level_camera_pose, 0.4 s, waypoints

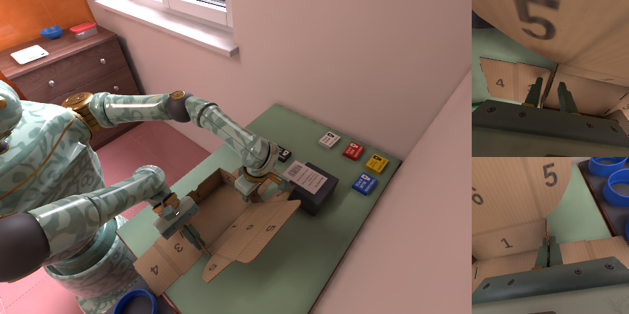R -135 632 250, 54 69 -49, -67 0 -74, 2. L 7 636 404, -12 99 11, -68 0 -73, 31. Base. Camera 686, -4 75 66, 100 6 0
R466658312554569451433500426002 L502659351488599511432500427031 B500500500

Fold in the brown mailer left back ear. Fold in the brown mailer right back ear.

R466658312554568451433500426000 L502659351488599511432500427000
